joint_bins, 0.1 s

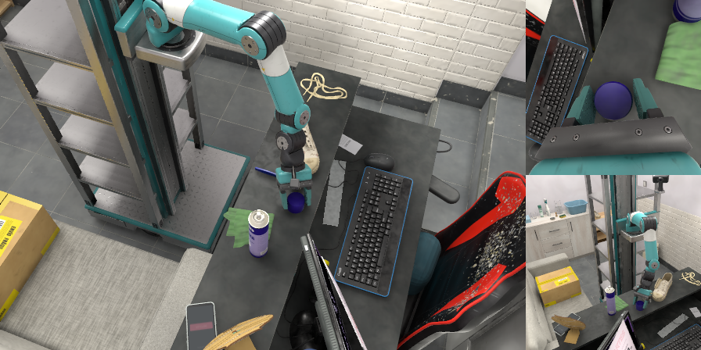R joints 19 69 92 24 -11 -141, 721 -383 32, 30 -52 -80, -86 -51 0, 58. Torso joints 919. Camera 857 -1097 1277, -17 52 -84, 94 34 1

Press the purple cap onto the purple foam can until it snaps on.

128 129 126 128 129 127 149 128
